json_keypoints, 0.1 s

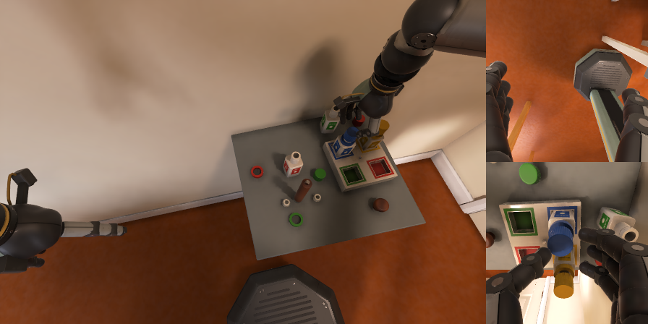R 575 -276 165, 0 0 -100, 100 6 0, 41, tips 0 -27 145, 23 22 146, 0 31 148, -23 21 146. L 411 380 278, 0 0 -100, 0 -100 0, 126, tips 0 76 145, 23 -74 147, 0 -74 147, -23 -74 147. Base. Camera 295 65 707, 41 -4 -91, -22 -97 -6
{"right": {"points": [575.2, -276.3, 285.0, 545.1, -277.8, 165.0, 605.8, -274.3, 165.1], "thumb": [0.0, -27.5, 145.2], "index": [23.0, 21.7, 145.6], "middle": [0.0, 31.0, 147.5], "ring": [-23.0, 21.5, 145.8]}, "left": {"points": [411.3, 379.6, 397.5, 411.1, 306.5, 277.6, 411.1, 452.6, 277.5], "thumb": [0.0, 75.7, 144.9], "index": [23.0, -74.1, 146.5], "middle": [0.0, -74.1, 146.5], "ring": [-23.0, -74.1, 146.5]}, "base": [0.0, 0.0, 0.000]}

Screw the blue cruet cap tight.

{"right": {"points": [597.1, -272.8, 290.5, 571.6, -286.6, 170.3, 626.5, -264.3, 170.7], "thumb": [0.0, -28.4, 145.1], "index": [23.0, 25.7, 146.2], "middle": [0.0, 29.4, 147.0], "ring": [-23.0, 25.7, 146.4]}, "left": {"points": [411.2, 380.1, 397.6, 410.9, 307.0, 277.7, 410.9, 453.1, 277.6]}}
